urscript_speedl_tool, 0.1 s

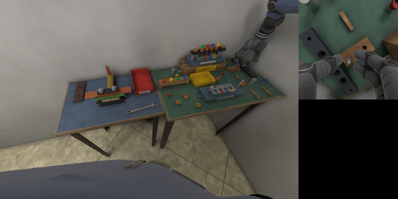R 651 492 683, 1 100 0, -89 1 45, 23, tips 0 -23 176, 15 22 178, -15 22 178. Base. Camera 554, 0 80 60, 100 1 0

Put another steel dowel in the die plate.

speedl(in_tool([0.006, 0.001, 0.047, 0.00, 0.00, 0.00]), a=5)
rq_move(216)
set_thumb([0.000, 0.000, 0.000])
set_index([0.000, 0.000, 0.000])
set_middle([0.000, 0.000, 0.000])
set_base([0.000, 0.000, 0.00])
